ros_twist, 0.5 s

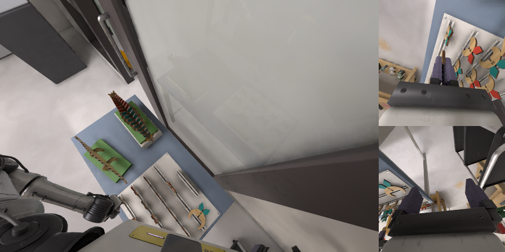R -23 -371 184, -30 7 -95, -62 -77 14, 94. L 9 338 158, -15 9 -98, 89 -42 -18, 6. Camera 215 13 920, 36 9 -93, 24 -97 0

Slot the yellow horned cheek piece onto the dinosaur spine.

right_twist: {linear: {x: 0.000, y: 0.000, z: 0.000}, angular: {x: 0.00, y: 0.00, z: 0.00}}
right_gripper: {position: 0.094}
left_twist: {linear: {x: 0.119, y: 0.170, z: 0.083}, angular: {x: 0.05, y: -0.12, z: 0.69}}
left_gripper: {position: 0.000}
